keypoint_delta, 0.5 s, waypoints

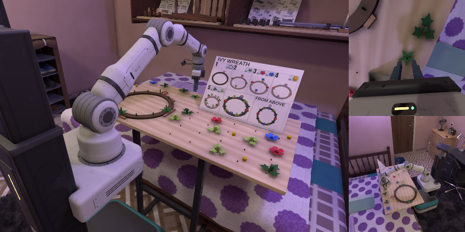R 148 429 1159, 0 100 0, 24 0 97, 27. Base. Camera 506, 2 47 88, 100 -4 0

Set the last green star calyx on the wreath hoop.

R499540502 B500500500
